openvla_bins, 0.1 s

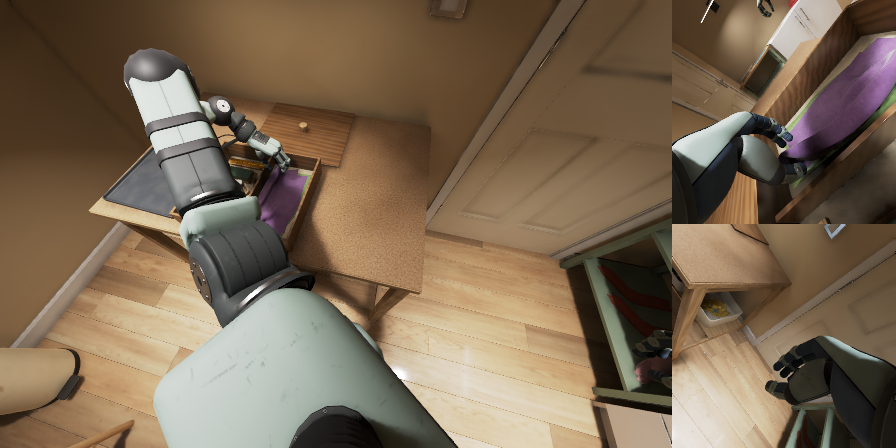R 470 207 332, 0 50 87, 7 -86 50, 15, tips 13 26 104, 18 53 105, 3 54 105, -11 53 102. L -183 -173 695, 14 53 84, -96 -14 25, 33, tips 13 -16 104, 20 -62 105, 5 -63 105, -8 -33 55. Base. Head 48 60. Camera 567, 0 -50 -86

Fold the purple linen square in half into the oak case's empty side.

128 128 128 128 128 128 49 128 128 128 128 128 128 128 128 128 128 128 128 128 130 130 128 128 128 105 128 128 128 128 128 128 128 128 128 128 128 128 128 128 128 128 128
